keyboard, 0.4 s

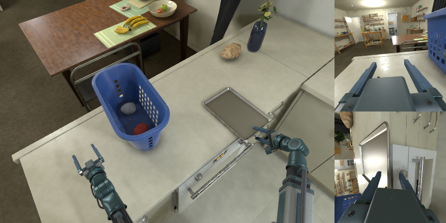R 432 957 582, -36 62 70, 28 79 -55, 52. L -423 851 438, -60 17 78, 79 1 61, 80. Camera 965, -4 79 61, 100 4 0

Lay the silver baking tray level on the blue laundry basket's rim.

R> a12 f2 w25
